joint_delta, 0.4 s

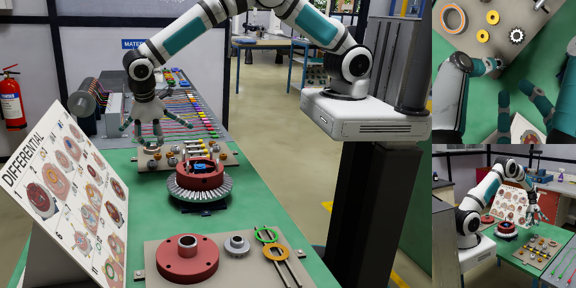R joints -10 49 76 -18 66 -64, 669 39 117, -11 -31 -95, 10 94 -32, 42, tips 0 -29 147, 112 -36 130, 17 23 147, -17 23 147, -111 -36 131. Torso joints 693. Base. Camera 565 1079 513, -8 -92 -37, -100 8 2

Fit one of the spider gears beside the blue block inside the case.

R503598431455499639501t500500500i500500500m500500500r500500500l497499497 B500500500
